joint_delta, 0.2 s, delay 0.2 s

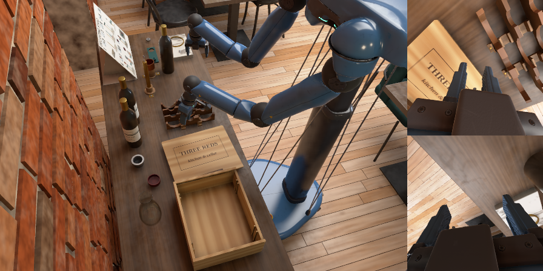R joints 41 15 97 -11 -108 -117, 398 -544 160, -6 -18 -98, 95 -31 -1, 91. L joints -40 28 70 -6 -89 2, 522 -123 121, 17 -2 -98, -60 -80 -9, 29. Torso joints 791. Base. Camera 595 856 1264, -10 -60 -79, -99 16 0

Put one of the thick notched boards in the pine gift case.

R500501498500500505500 L475527444489523695500
